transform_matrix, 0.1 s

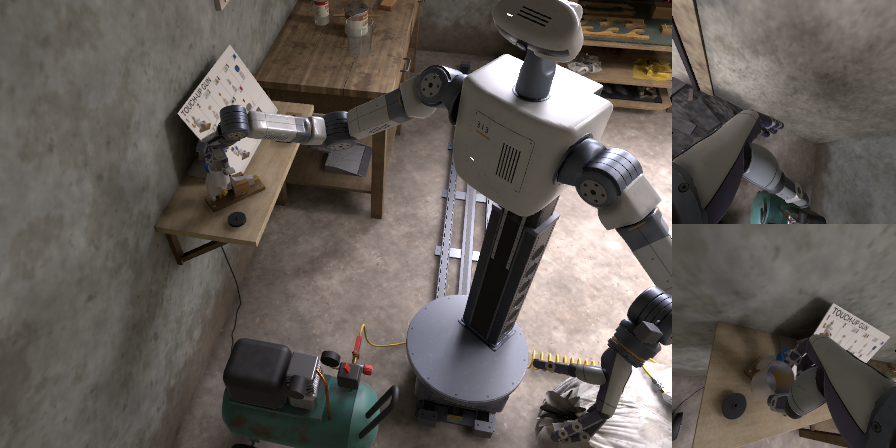R 525 -636 207, 1 0 -100, 15 -99 0, 30, tips 15 15 124, 14 75 125, 6 45 63, -10 43 56, -22 42 51. L 491 411 352, 61 -64 -47, -45 -76 46, 96, tips 15 12 123, 21 -106 124, 4 -106 125, -13 -107 122, -28 -104 102. Base. Camera 984 483 1215, -42 -53 -74, -76 65 -3
right matrix: 0.989 0.147 0.006 0.525 0.147 -0.989 0.003 -0.636 0.007 -0.002 -1.000 0.207; gripper: 0.030; thumb: 0.015 0.015 0.124; index: 0.014 0.075 0.125; middle: 0.006 0.045 0.063; ring: -0.010 0.043 0.056; little: -0.022 0.042 0.051
left matrix: 0.652 -0.454 0.607 0.491 0.068 -0.763 -0.643 0.411 0.755 0.461 -0.467 0.352; gripper: 0.096; thumb: 0.015 0.012 0.123; index: 0.021 -0.106 0.124; middle: 0.004 -0.106 0.125; ring: -0.013 -0.107 0.122; little: -0.028 -0.104 0.102
base: 0.000 0.000 0.000

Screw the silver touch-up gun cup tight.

right matrix: 0.988 0.154 0.010 0.530 0.154 -0.988 0.003 -0.635 0.010 -0.002 -1.000 0.207; gripper: 0.016; thumb: 0.017 0.019 0.124; index: 0.015 0.072 0.125; middle: 0.006 0.044 0.063; ring: -0.011 0.043 0.056; little: -0.021 0.041 0.052
left matrix: 0.653 -0.453 0.606 0.493 0.068 -0.763 -0.643 0.411 0.754 0.462 -0.467 0.352
